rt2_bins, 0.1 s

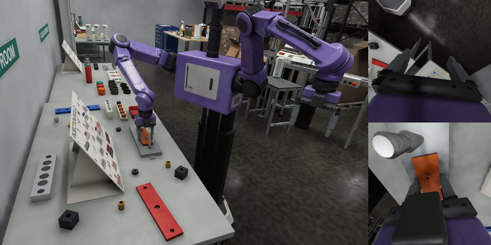R 370 -138 32, 0 0 -100, 86 -50 0, 50. L 301 539 325, 0 0 -100, 0 100 0, 94. Base. Camera 1096 617 635, -73 -53 -44, -61 79 8

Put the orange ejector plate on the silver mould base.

0 128 128 127 128 128 128 82 128 128 128 128 128 128 0 128 128 128
